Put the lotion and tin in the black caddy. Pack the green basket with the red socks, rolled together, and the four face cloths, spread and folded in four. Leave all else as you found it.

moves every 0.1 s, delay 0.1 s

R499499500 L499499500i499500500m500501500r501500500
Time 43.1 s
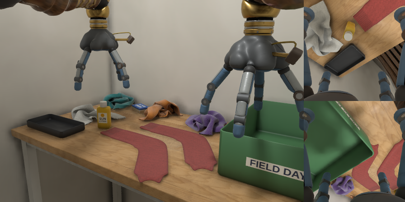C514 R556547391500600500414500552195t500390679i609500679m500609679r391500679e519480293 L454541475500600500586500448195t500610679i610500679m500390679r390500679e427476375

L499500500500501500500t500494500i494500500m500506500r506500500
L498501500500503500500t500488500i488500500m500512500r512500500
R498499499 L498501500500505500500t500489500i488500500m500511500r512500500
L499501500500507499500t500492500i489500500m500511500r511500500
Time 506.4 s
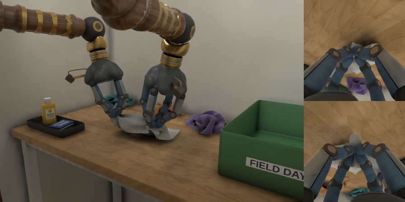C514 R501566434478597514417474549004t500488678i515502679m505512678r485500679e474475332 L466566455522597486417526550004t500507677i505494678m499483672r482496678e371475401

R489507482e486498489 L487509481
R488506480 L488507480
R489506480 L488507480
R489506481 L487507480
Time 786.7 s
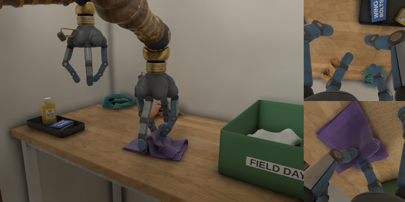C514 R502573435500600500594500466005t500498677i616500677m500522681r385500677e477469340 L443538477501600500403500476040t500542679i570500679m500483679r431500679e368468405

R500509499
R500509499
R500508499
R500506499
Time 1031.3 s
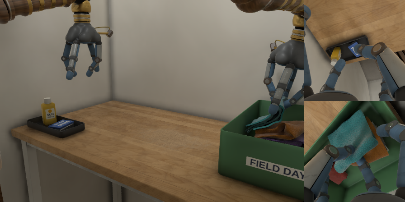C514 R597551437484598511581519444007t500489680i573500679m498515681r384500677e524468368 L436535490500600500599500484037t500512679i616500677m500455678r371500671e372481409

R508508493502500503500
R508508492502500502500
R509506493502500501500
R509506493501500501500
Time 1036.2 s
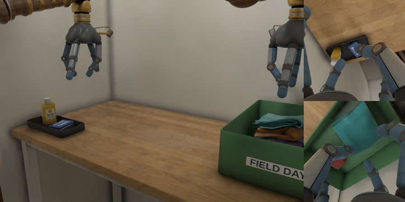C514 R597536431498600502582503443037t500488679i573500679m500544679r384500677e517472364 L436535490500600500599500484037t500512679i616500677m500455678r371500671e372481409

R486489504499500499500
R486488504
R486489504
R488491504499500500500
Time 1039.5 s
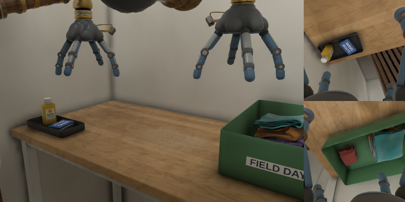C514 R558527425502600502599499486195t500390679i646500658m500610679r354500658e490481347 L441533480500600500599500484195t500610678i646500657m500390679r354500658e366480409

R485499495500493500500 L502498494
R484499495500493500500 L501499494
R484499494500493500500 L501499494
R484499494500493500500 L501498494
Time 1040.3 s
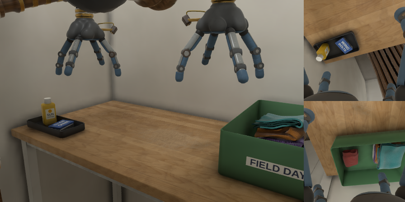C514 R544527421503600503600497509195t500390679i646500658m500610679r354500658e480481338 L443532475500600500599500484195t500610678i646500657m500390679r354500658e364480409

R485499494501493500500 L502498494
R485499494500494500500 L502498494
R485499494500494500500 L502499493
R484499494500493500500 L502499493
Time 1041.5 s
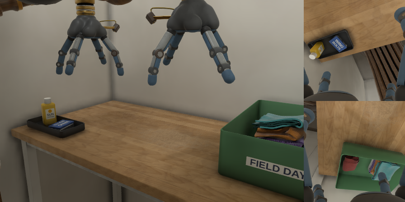C514 R524526414503600504591496540195t500390679i646500658m500610679r354500658e467480326 L446531468500600500599500484195t500610678i646500657m500390679r354500658e362480409

R493500497500497500500
L500500498
Le498499503
L500499499
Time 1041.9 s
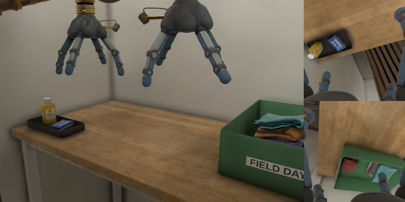C514 R521527413503600505589495544195t500390679i646500658m500610679r354500658e465479323 L446530467500600500599500484195t500610678i646500657m500390679r354500658e362480409

R499499499
hold
hold
hold
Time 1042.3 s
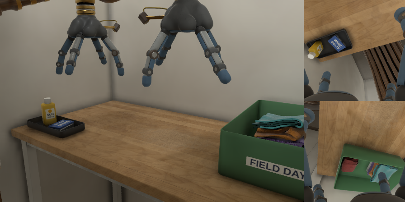C514 R521526413503600505589495544195t500390679i646500658m500610679r354500658e465479323 L446530467500600500599500484195t500610678i646500657m500390679r354500658e362480409

hold
hold
hold
hold
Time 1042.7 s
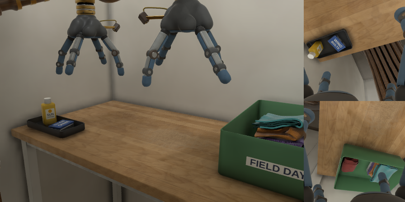C514 R521526413503600505590495544195t500390679i646500658m500610679r354500658e465479323 L446530467500600500599500484195t500610678i646500657m500390679r354500658e362480409

hold
hold
hold
hold
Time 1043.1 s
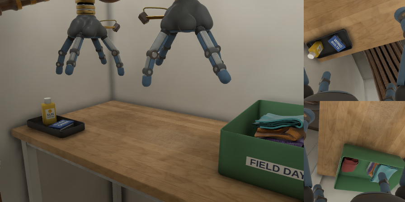C514 R521526413503600505590495544195t500390679i646500658m500610679r354500658e465479323 L446530467500600500599500484195t500610678i646500657m500390679r354500658e362480409

done
